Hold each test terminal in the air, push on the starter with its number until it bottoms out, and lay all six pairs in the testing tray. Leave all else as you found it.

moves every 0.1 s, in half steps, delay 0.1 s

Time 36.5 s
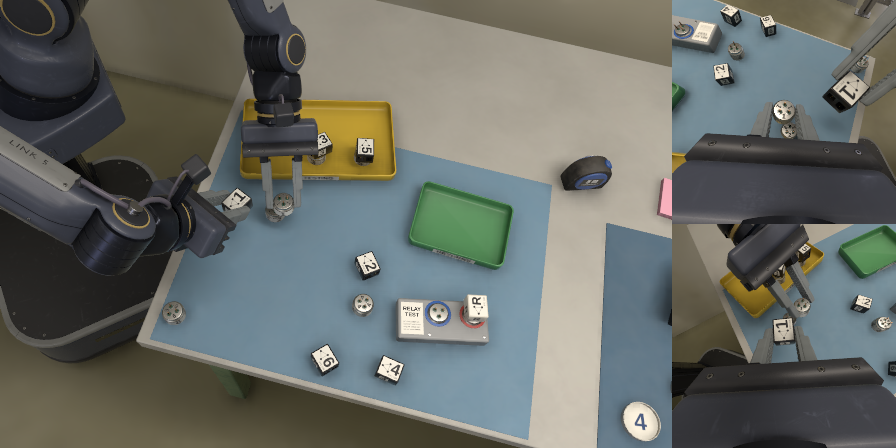C565 R474686346539571559583500445030e386610338 L488699352500571430400500500031e460588417

R489474530502458499500 L440500533500538500500
R493482535502464499500 L448498526500534500500
R497492538500474500500 L456498520500528500500
R503500537500484500500 L464498509500520500500
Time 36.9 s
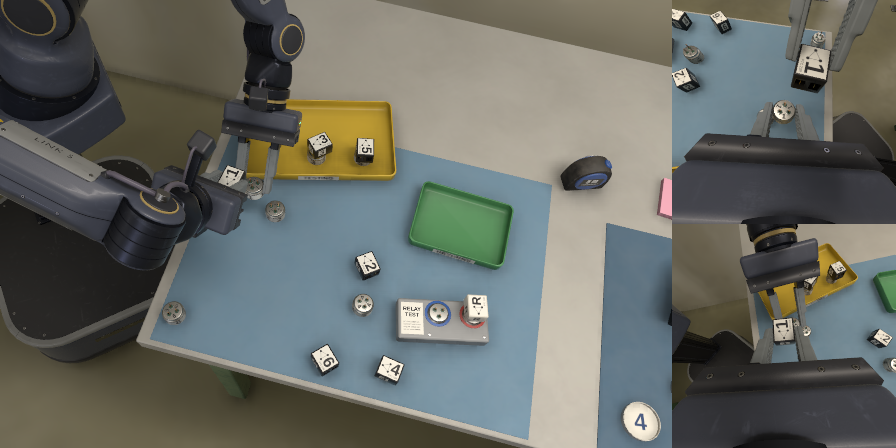C565 R473683353522571567595501468030e390616339 L477699358484571431403500523031e459587418

R505504531 L472498498500514500500
R505506522 L482498491
R502504513 L491498491
R499502507
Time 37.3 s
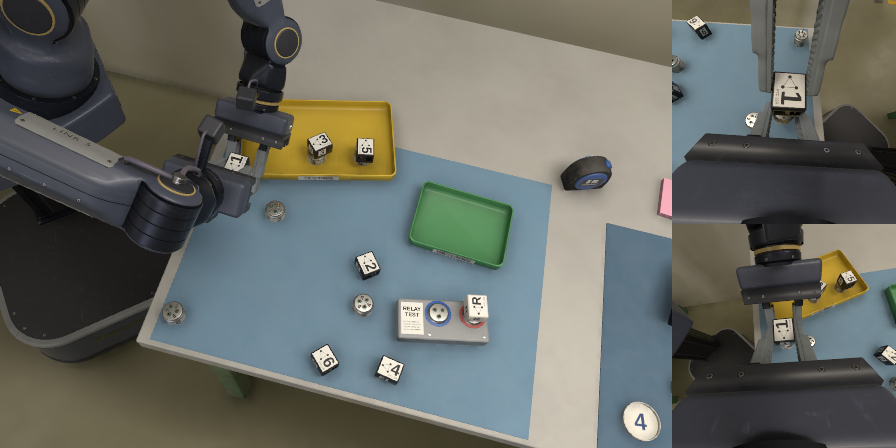C565 R474684358520571568596501471030e391618341 L474700357479571433404500529031e459587417

L497498499
hold
hold
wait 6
R497502499500502500500
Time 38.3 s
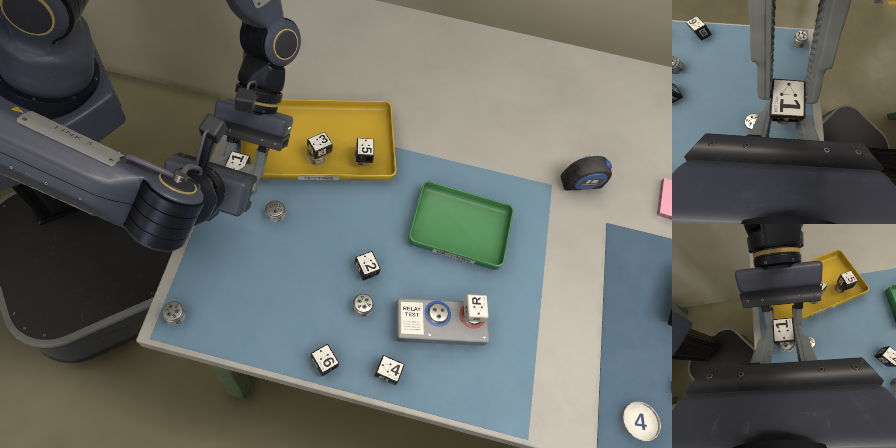C565 R474684358521571568596501470030e391618341 L474700356480571433404500529031e459587417

R497508499
R497512499
R496512502
R496512502
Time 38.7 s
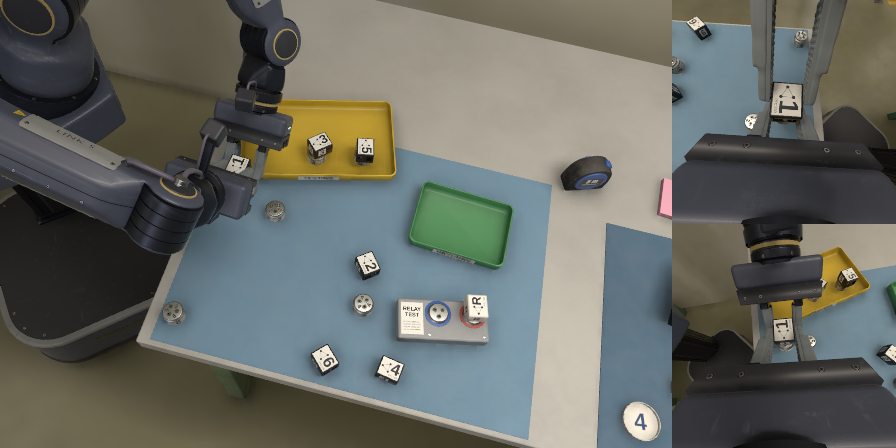C565 R474687358521571568595501470030e391619341 L474700356480571433404500529031e459587417

R496512502
R498512501
R498510501
R498508501
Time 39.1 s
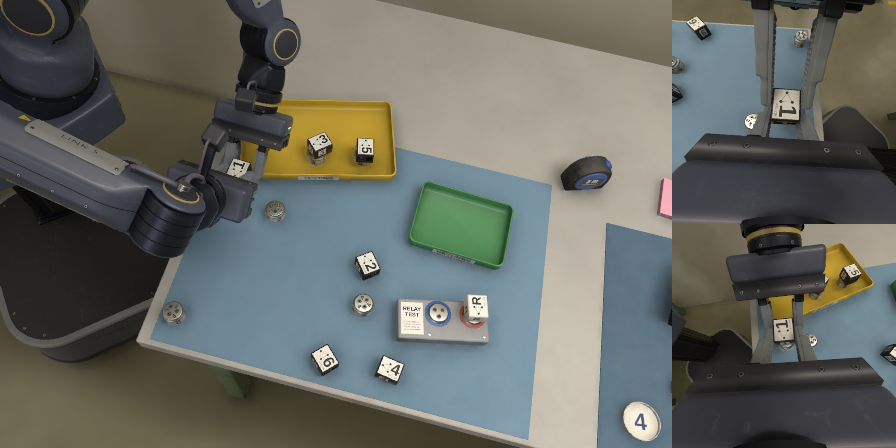C565 R474690358521571568595501470030e392620341 L474700356480571433404500529031e459587417

R496506500
R496504500
hold
hold
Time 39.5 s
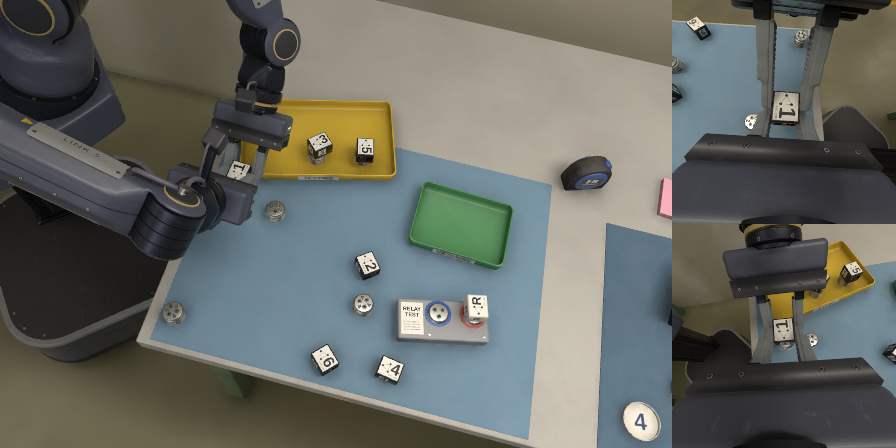C565 R474691358521570568595501470030e392621341 L474700356479571433404500529031e459587417

hold
R498504501
R498510501
R498516501
R496518502
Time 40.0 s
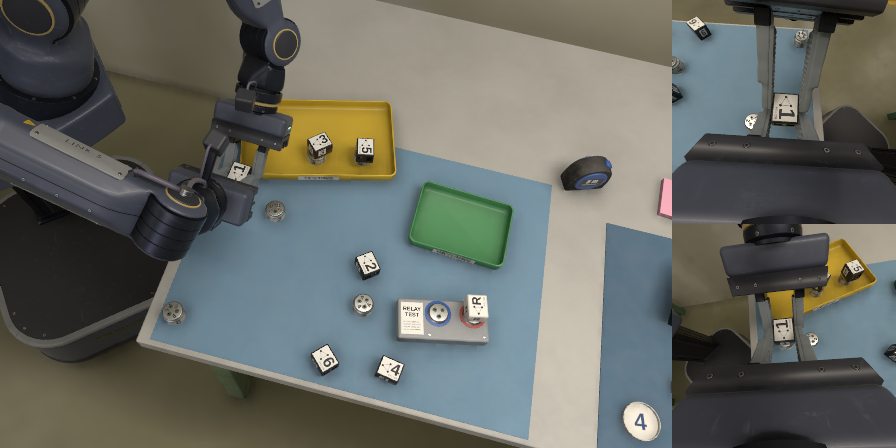C565 R474692358521570568595501470030e392622341 L474700356480571433404500529031e459587417

R496522500
R496524500 L496492500498502501500
R496524500
R496524500
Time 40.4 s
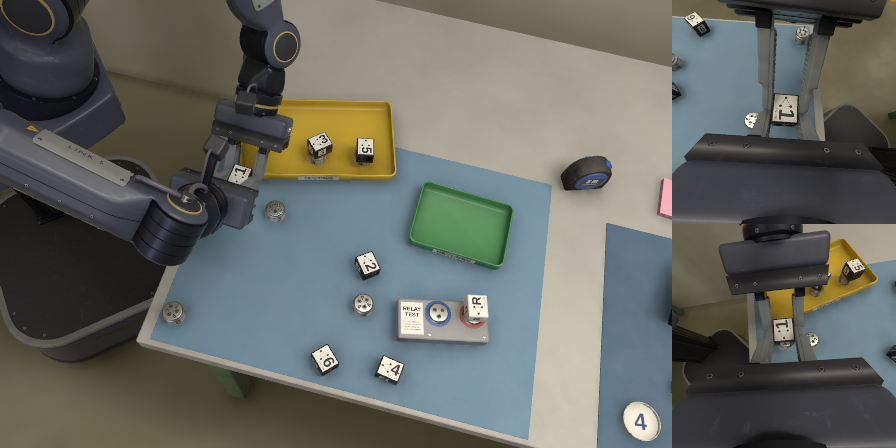C565 R474694358522569569595500470030e393623340 L474701356480572434404500529031e460588417

hold
hold
hold
R496508500
R496496500
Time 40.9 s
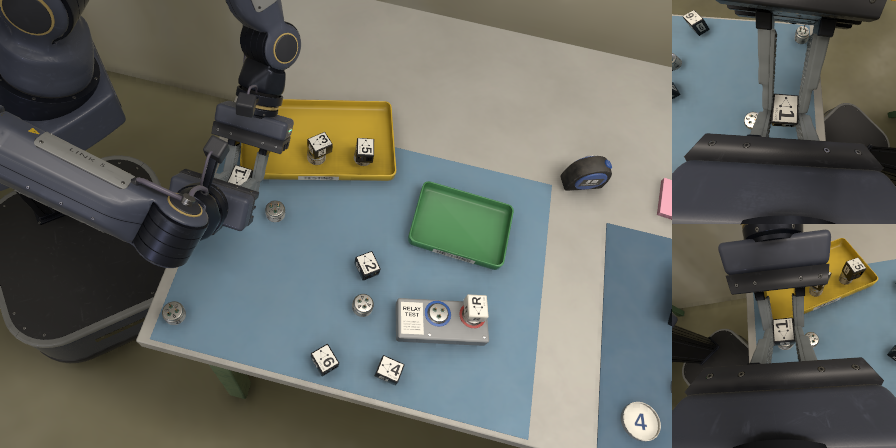C565 R474694358521569569595501470030e393623340 L474701356480572434404500529031e460588417

R496488502
R496488502
R496488502
R496488502
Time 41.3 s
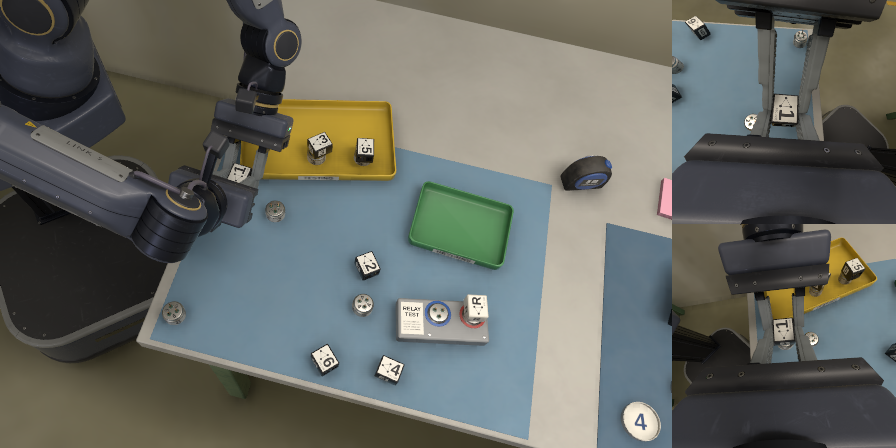C565 R474692358521571568595501469030e392621341 L474699356479571433404499529031e459587417

hold
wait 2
L498504501502500499516
hold
hold
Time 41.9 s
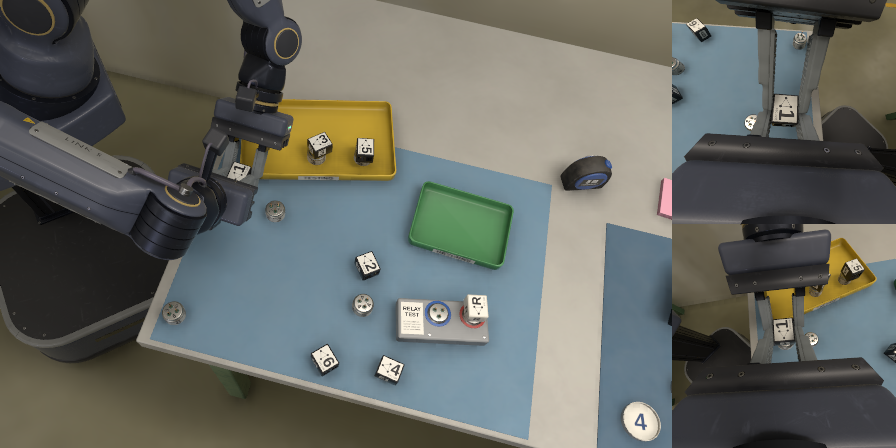C565 R474692358521571567595501469030e392621341 L474699356479570432404499529031e459587417

hold
L498502501
hold
R497500499 L499498503
L501498515
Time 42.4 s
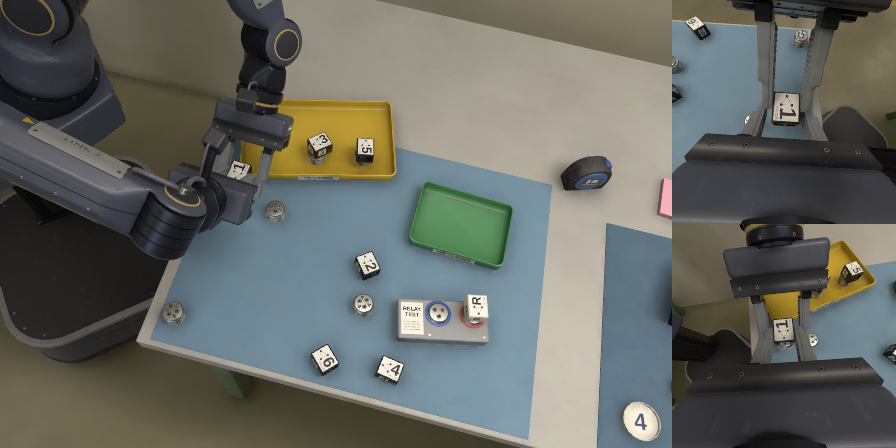C565 R474691358521570568595501470030e392621341 L474700356479571433404499530047e459587417

L506498529
L510498542
L517498547
R496494497 L527494536499496498500
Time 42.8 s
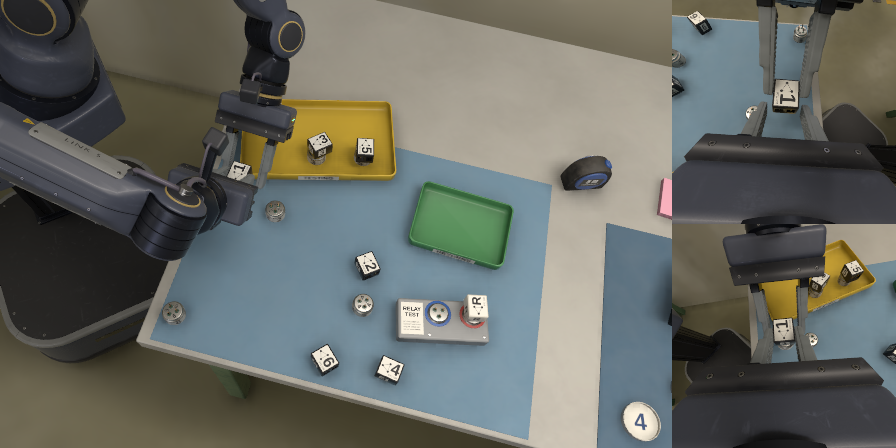C565 R474691358521571568595501470030e392621341 L476699363479571433404500529047e458587419

R494490492 L540490513500490500500
R493486486 L562482484500482500500
R494486488 L580476459500476500500
R498488501500504500500 L591472445500472500500
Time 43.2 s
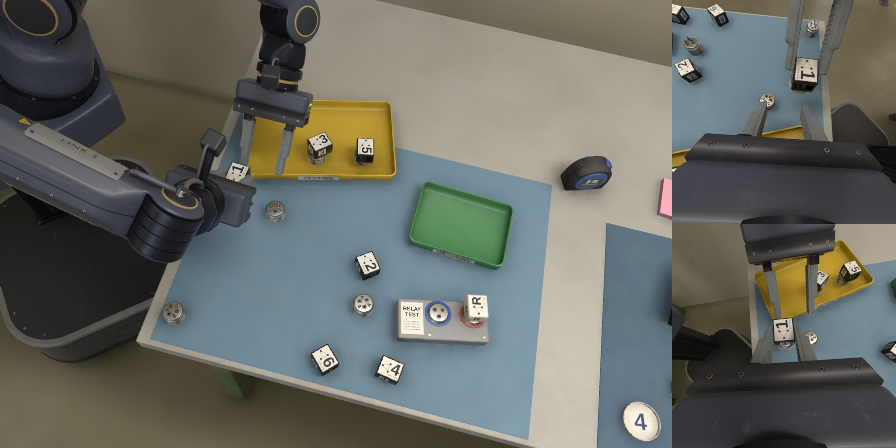C565 R474689356521571568595501469030e392620340 L486697364485571431402500521047e459587418

R505494522500508500500e494486510 L594472441500470500500
R517502556499516498500e498480528 L592472442499470498500
R527508580500522500500 L590472443499470498500
R532512594500524500500 L584472448499472498500
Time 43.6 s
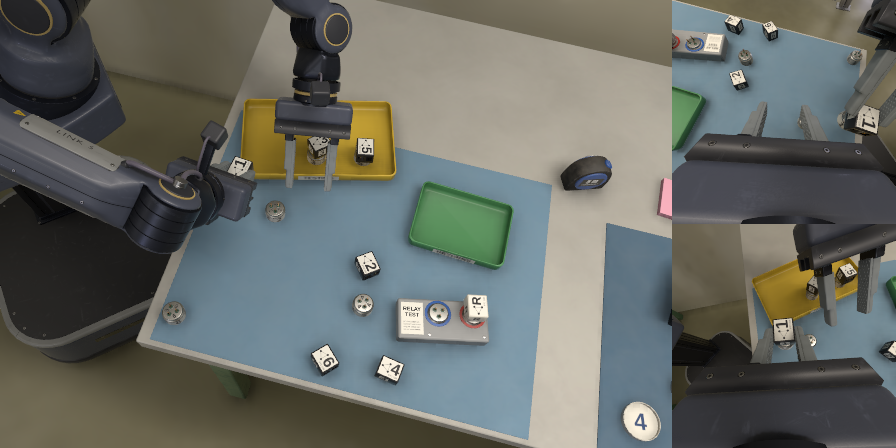C565 R476689363527571566592500462030e391616346 L506692352499571430400500500047e462589413

R528516587498522501500 L572476457499476498500
R525526575500518500500 L560480463499480498500
R517538556499514498500 L545484470500486500500
R508548534499510498500 L532488479500490500500
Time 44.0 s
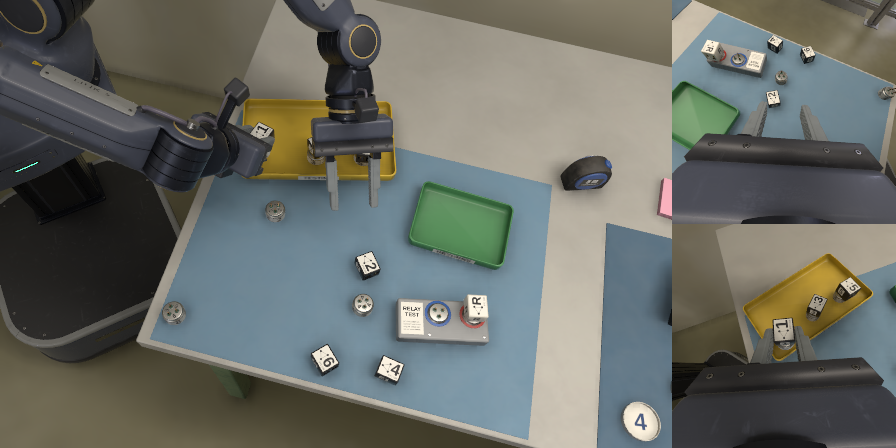C565 R482694380535571561586501449030e393617356 L521688343511571430401500485047e464591408

R502546517 L519492488499494498500
R498542505500502500500
R498534501 L499496498
R498522501
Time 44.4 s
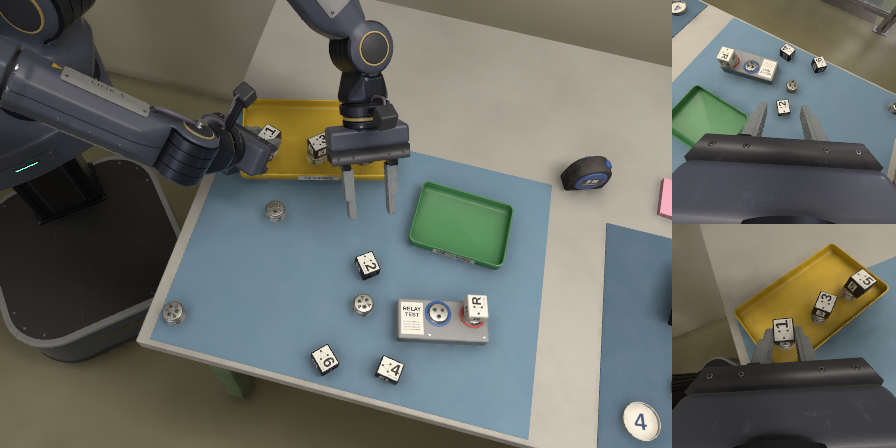C565 R483704383538571559584501446030e395621357 L525687341513571430402500481047e465592407

R498512501500500500514
hold
hold
hold
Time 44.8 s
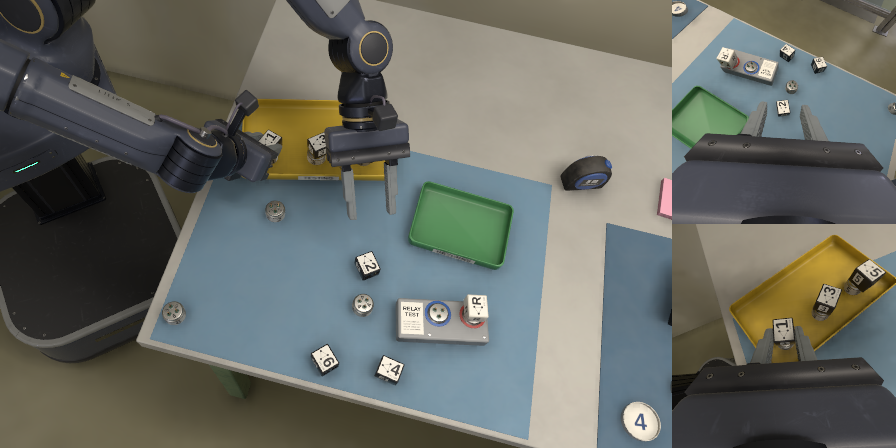C565 R483706383538571559584501446032e395623357 L525686341513571430402500481047e465592407

hold
hold
L498498501
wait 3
R497484499500500500504 L497508495500494500500
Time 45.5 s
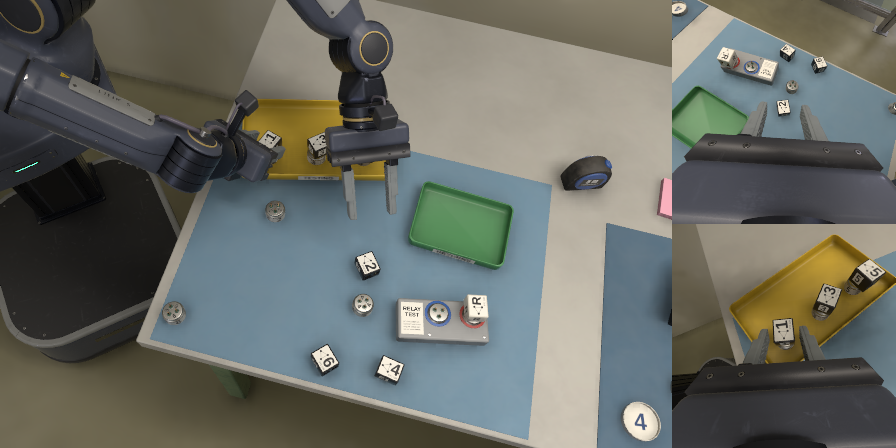C565 R483706383538571559584501446044e395622357 L525687341513571430402500481047e465592407

R496468497 L498522487500490500500
R499442485499506498500 L497540477500484500500
R502428465499512498500 L501550470500478500500
R509442430502522499500e482466473 L499550471500478500500
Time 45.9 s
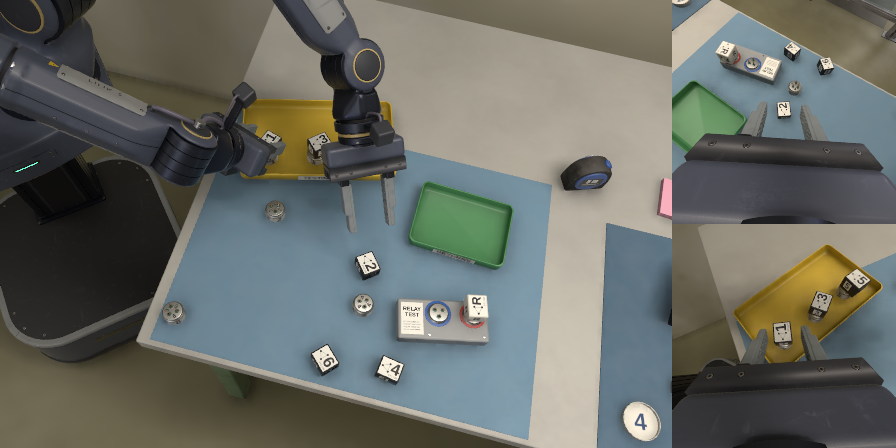C565 R484696380541571558582500442048e392616357 L525694336521571432404500471047e468595405

R513474402502532499500e487482462 L500542478502482499500
R512506400500532500500e494500462 L497528486502486499500
R509526421500526500500 L495514491500492500500
R506540445500520500500 L497506499
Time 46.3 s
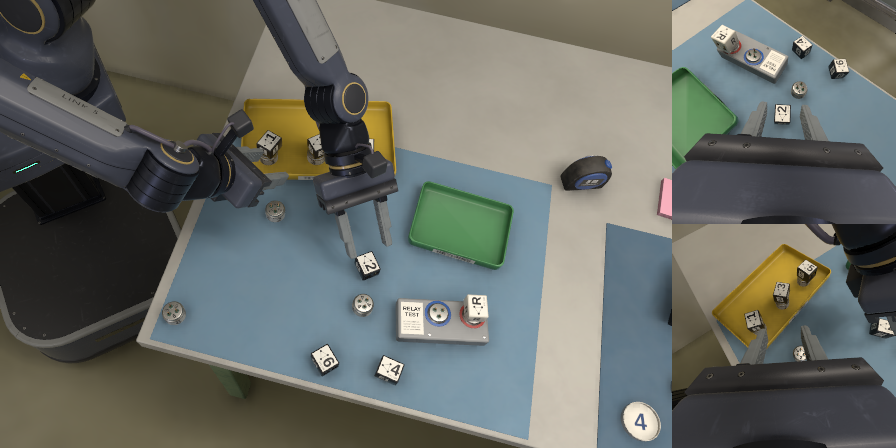C565 R487696361552571548568501427048e391614349 L525701333527571435408500461047e471599405

R502542470499512498500
R500534487
R497522495
R499508498500502500500
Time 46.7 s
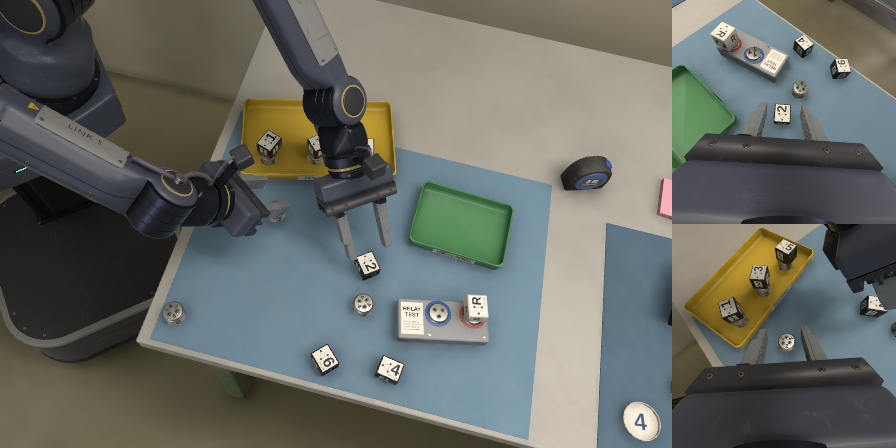C565 R488703356554571545564500423048e392618347 L525702333527571435408500461047e472600405

R497500499
hold
hold
R498510501 L497508499e512514510
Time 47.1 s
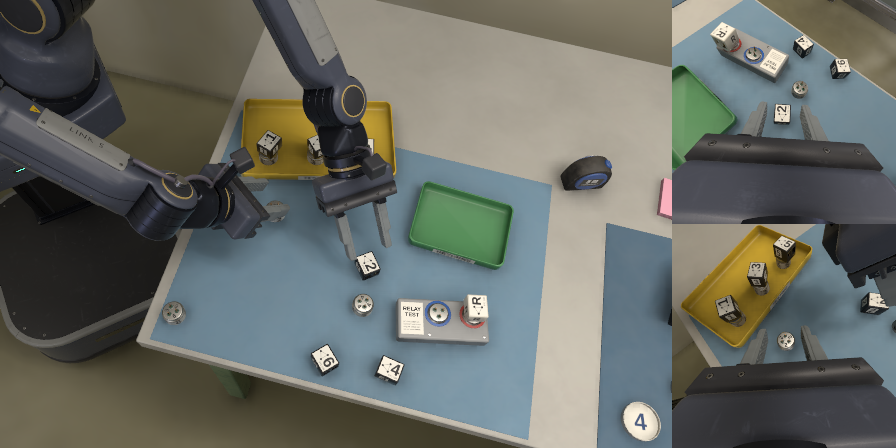C565 R488703356555571545563500423048e392618347 L525702333527571435408500461047e472600405

R500522500 L499522498e520524512
R500534500 L500534500e524534512
R498538501 L497538499e526538511
R498536501500502500500 L496536500e524536512
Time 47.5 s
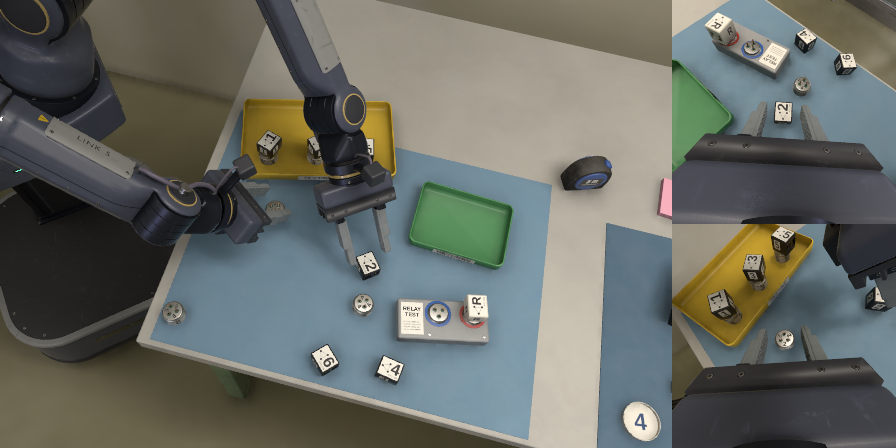C565 R488710356555571545563500423048e394623346 L525708332527571435408500461047e476606408

R498528501 L498526501e518530509
R496518502 L496518502e513522507
R496510502 L498510501e508514503
Le504508500
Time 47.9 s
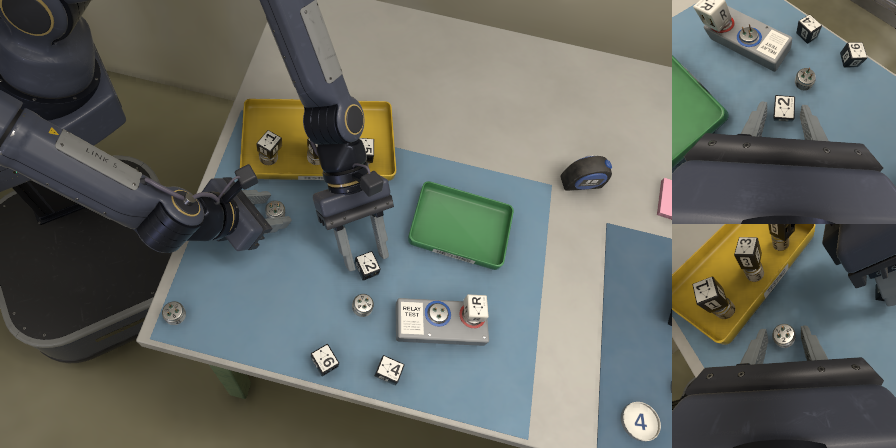C565 R488715356555571545563500422048e395626345 L525713332527571435408500461047e479610410

R497500499 L498500501
hold
R497498499500500500460 L496498502499500498460
R498498501500500500460 L496498502499500498460
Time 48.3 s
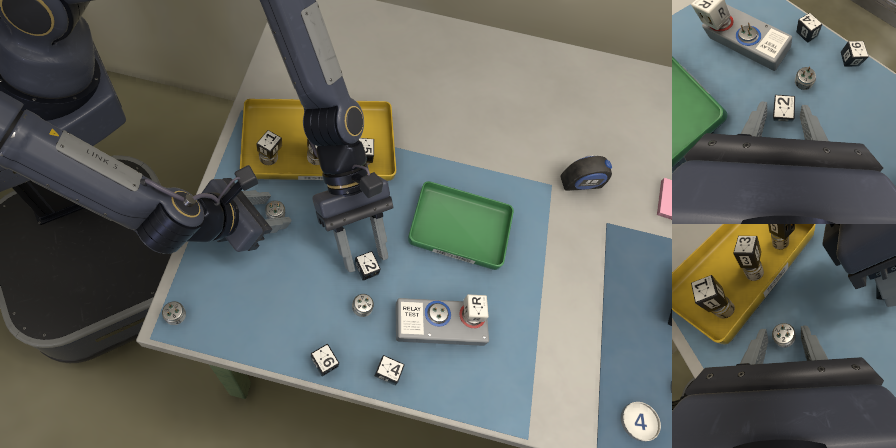C565 R488715356555571545563501422048e395626345 L525713332528571435408500461047e479611411

R498498501500500500460 L496498502500500500460
R496498502499500498460 L497496499500500500461
hold
hold
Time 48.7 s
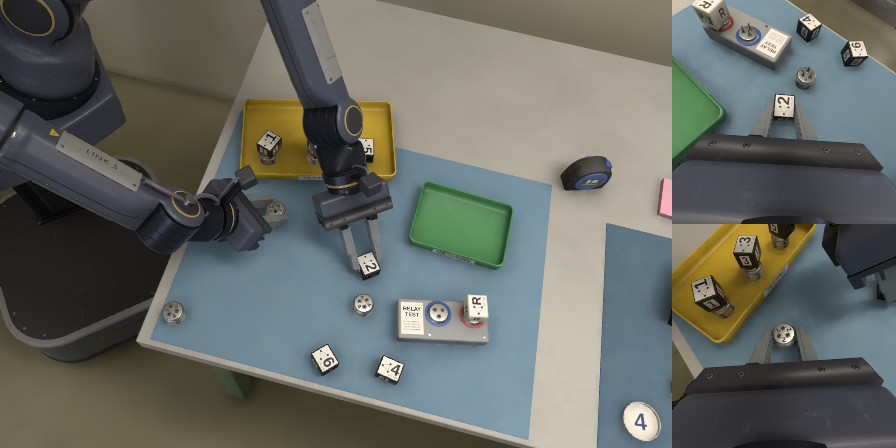C565 R488715356555570544563500422032e395626345 L525713332528571435408500461029e479611411

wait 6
R498494501 L496486502
R498488501 L496470502
R498478501 L492444506500502500500
R496470500 L485428514500508500500
